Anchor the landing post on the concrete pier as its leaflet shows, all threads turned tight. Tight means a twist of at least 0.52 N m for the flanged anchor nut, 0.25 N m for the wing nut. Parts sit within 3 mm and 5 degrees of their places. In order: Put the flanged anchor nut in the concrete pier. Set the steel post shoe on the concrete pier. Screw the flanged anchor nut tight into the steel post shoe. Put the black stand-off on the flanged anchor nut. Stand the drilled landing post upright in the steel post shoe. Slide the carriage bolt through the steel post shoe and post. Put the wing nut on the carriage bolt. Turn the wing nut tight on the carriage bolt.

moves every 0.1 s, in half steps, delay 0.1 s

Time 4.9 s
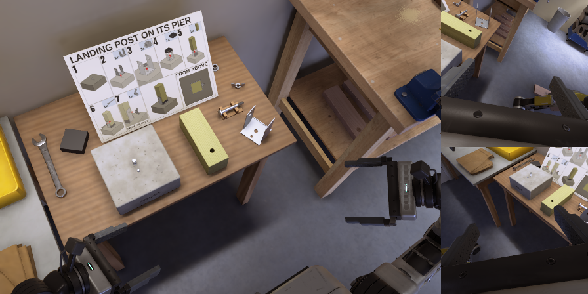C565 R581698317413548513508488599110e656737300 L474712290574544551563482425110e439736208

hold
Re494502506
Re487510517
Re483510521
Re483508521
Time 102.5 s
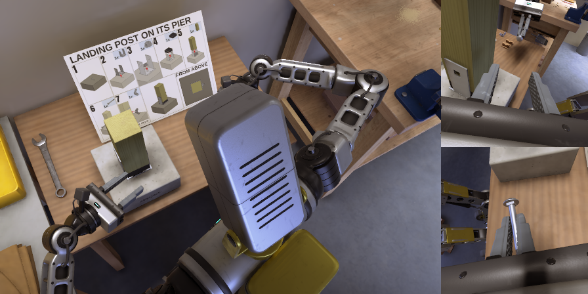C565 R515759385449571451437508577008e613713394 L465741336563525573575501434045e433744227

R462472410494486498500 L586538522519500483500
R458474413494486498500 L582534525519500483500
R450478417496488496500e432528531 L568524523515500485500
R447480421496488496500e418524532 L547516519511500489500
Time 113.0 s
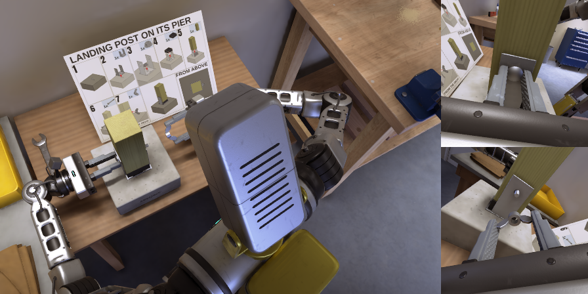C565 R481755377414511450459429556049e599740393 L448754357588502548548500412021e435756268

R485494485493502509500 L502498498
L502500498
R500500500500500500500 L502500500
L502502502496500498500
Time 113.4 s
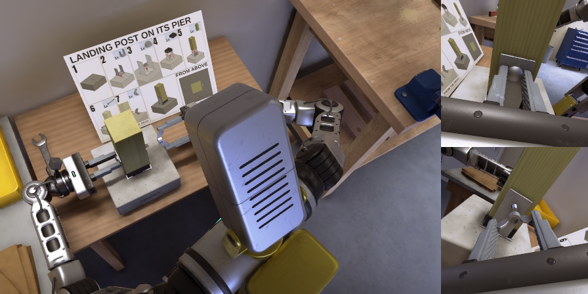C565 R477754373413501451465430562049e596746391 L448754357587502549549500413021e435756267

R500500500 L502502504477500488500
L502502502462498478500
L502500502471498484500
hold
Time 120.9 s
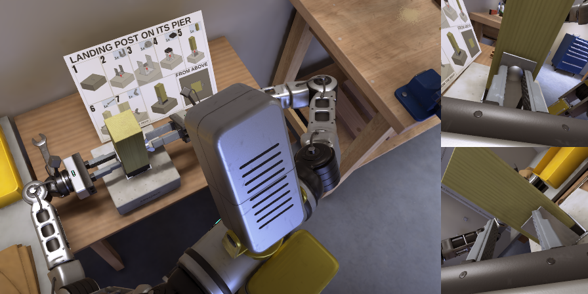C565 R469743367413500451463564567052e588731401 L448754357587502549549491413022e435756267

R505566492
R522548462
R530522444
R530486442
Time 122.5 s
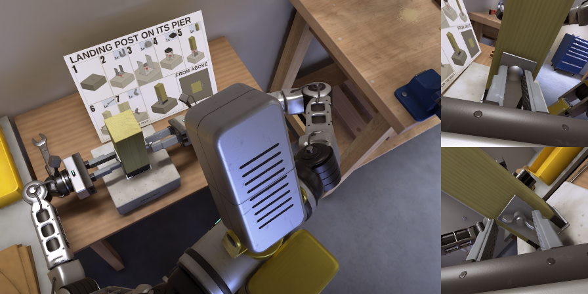C565 R469753367413500452463564567052e587737399 L448754357587502548548491413022e435756267

R497504508500500500500
R496502506
hold
hold
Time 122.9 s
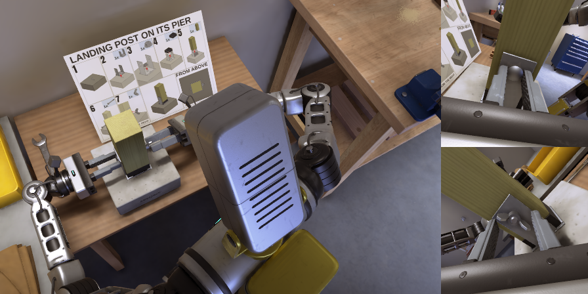C565 R468754368413500452463564567049e586737399 L448754357587502548548491413022e435756267

R500500500500500500486
hold
hold
hold
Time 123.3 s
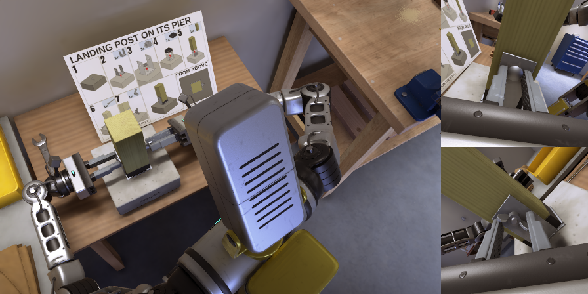C565 R468754368413500452463564567035e586737399 L448754357587502548548491413022e435756267

R502500502494500498500
R502500500469500482500
R500500500440500466500
R500500500425500461500
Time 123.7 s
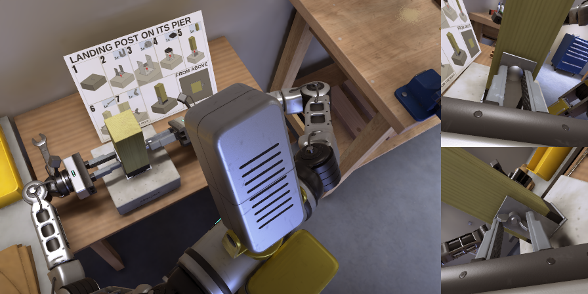C565 R468754368413500452469577556035e586737400 L448754357587502549548491413022e435756267

R500500500423500459500
R502500500425500459500
R502500500425500459500e493476511
R502502500425500459500
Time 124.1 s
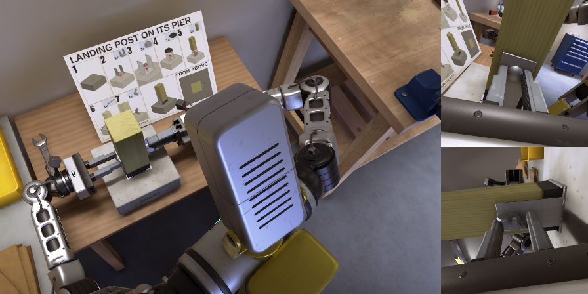C565 R468754368412500452498600503035e585733401 L448754357587501549548491413022e435756267

R500502500429500461500
R500500500456500475500
R502500500483500491500
hold
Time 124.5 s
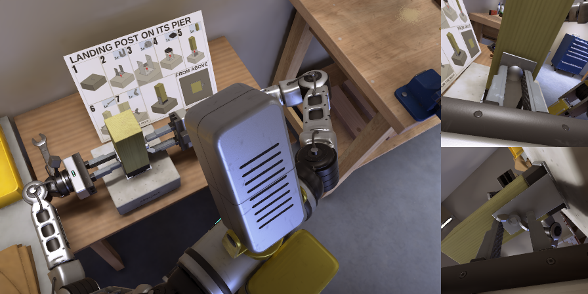C565 R468754368412500452520591464035e583729403 L448754357587501549549491413022e435756267

hold
R500502500489500493500
R500502500479500487500
R502502500483500491500
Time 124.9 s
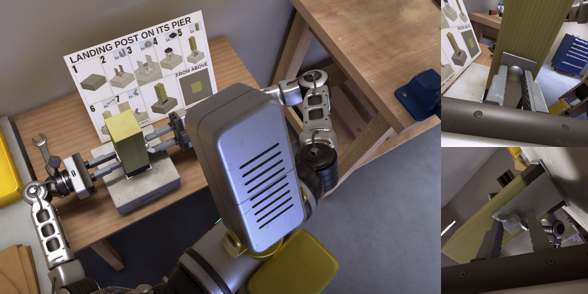C565 R468754368412500452523588458035e583729403 L448754357587501549549491413022e435756267

hold
hold
R500500500494500496500
R500500500492500495500
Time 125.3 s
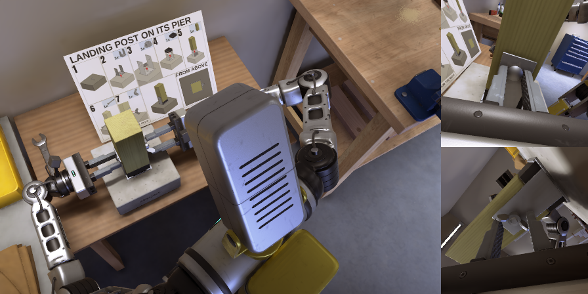C565 R468754368412500452525585454035e583728403 L448754357587501549548491413022e435756267

R500500500494500496500
hold
hold
R502502500496500496500
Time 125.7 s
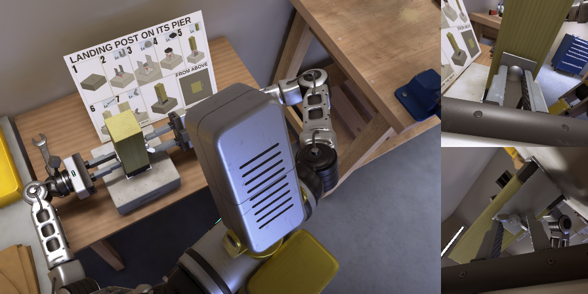C565 R468754368412500452527583451035e583728403 L448754357587501549548491413022e435756267

R500502500492500495500
hold
hold
R500500500494500496500
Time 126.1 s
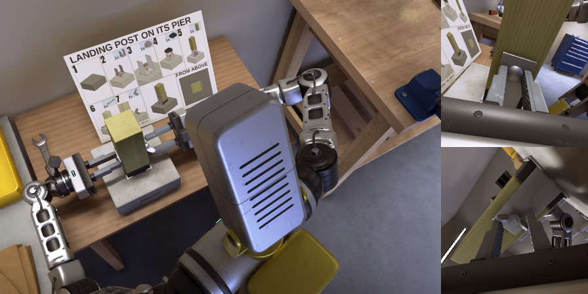C565 R468754368412500452529581448035e583728404 L448754357587501549548491413022e435756267

R500500500490500495500
hold
hold
R500502500494500496500
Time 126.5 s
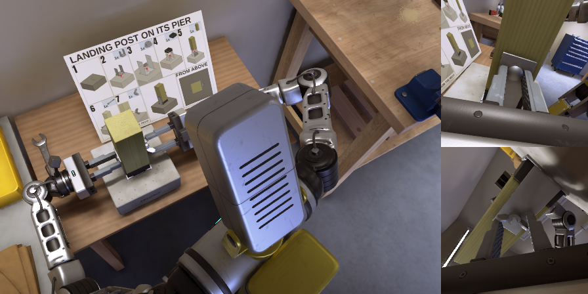C565 R468754368412500452530578445035e583727404 L448754357587501549548491413022e435756267

R500502500490500495500
hold
hold
R500502502494500496500
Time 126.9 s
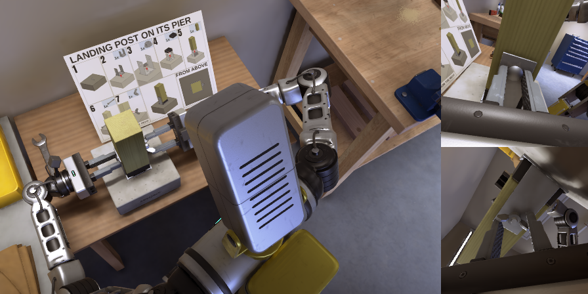C565 R468754368412500452532575442035e582727404 L448754357587501549548491413022e435756267

R500502502492500495500
R500502500494500496500
hold
R500502500498500498500
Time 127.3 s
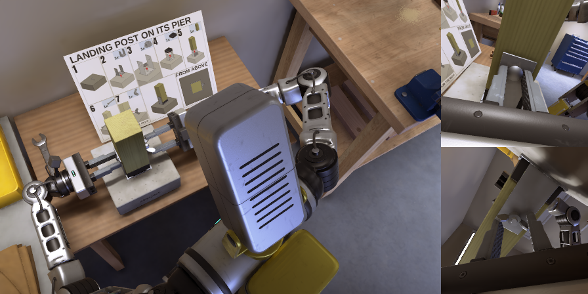C565 R468754368412500452533572439035e582727404 L448754357587501549549491413022e435756267

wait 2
R500502500494500496500
R500502500492500495500e496488504
R500502500494500494500
hold
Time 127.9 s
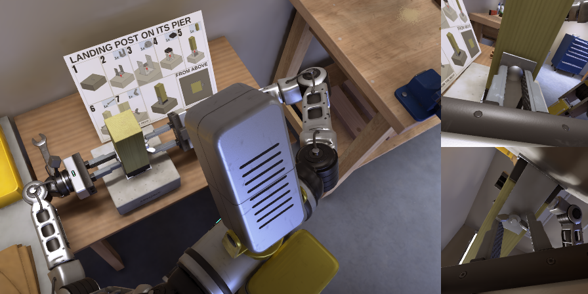C565 R468754368412500452534570437035e582726404 L448754357587501549549491413022e435756267

hold
R500502500519500511500
R506502504535500520507 L504500502500500502518
R535500520527500514500
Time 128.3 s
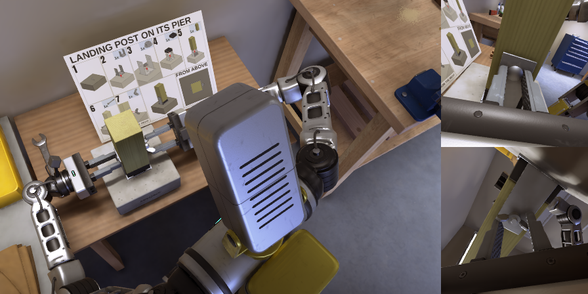C565 R468754368412500452533573441035e582726404 L448754357587501549548491413022e435756267

R567496536510500505508 L500500500500500502517
R581498543 L479500487
R575500539 L454500475500500500505
R544500523 L440500468
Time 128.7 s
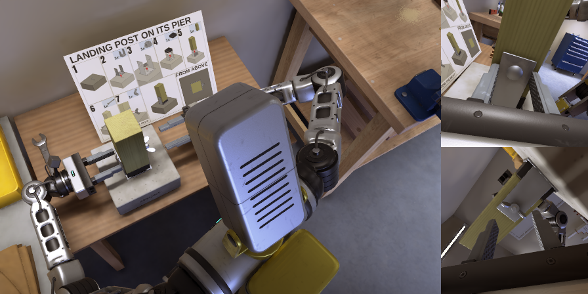C565 R480754375412500452527582450050e593722402 L447754357587502549549492413045e434755267

R515500509 L442500470
L465500480
hold
L500500500
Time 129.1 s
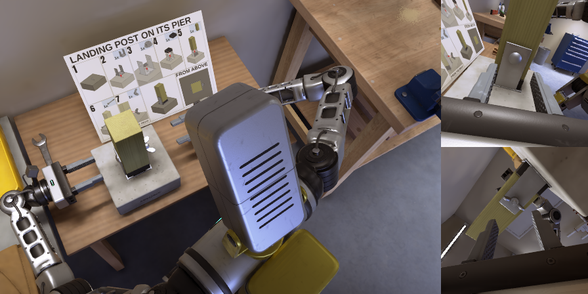C565 R485754378412500452528582450050e598720401 L436754350587502549549492413050e431752266

hold
L500500500
hold
hold
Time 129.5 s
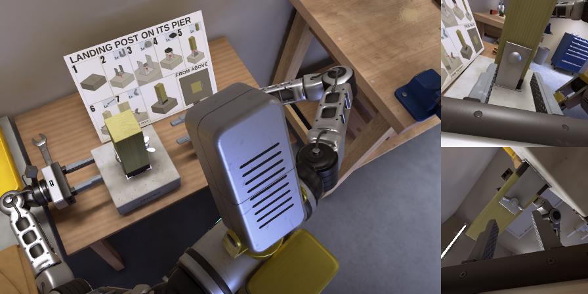C565 R485754378412500452528582450050e598720401 L436754350587502548548492413050e431752266

hold
hold
hold
hold
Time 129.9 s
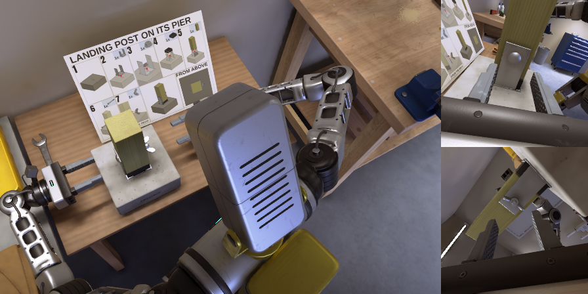C565 R485754378412500452528582450050e598720401 L436754350587502549548492413050e431752266

done
